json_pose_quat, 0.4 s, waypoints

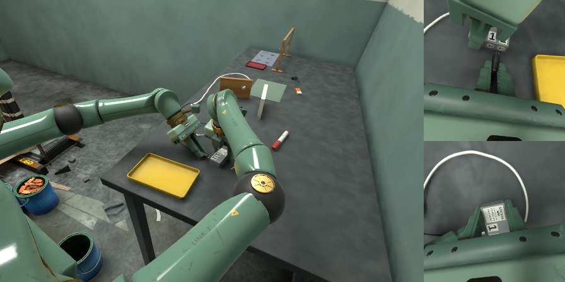R 713 -138 18, 20 0 -98, -2 -100 0, 39. L 674 -73 16, -1 -71 -70, -100 1 0, 12. Camera 199 -362 522, 69 36 -63, 51 -86 6
{"right": {"position": [0.713, -0.138, 0.018], "rotation": [0.001, -0.995, 0.009, -0.101], "gripper": 0.039}, "left": {"position": [0.674, -0.073, 0.016], "rotation": [0.274, 0.648, -0.656, 0.273], "gripper": 0.012}}

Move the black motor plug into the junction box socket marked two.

{"right": {"rotation": [0.002, -0.995, 0.009, -0.102], "gripper": 0.024}, "left": {"position": [0.670, -0.075, 0.016], "rotation": [0.275, 0.648, -0.657, 0.272], "gripper": 0.000}}
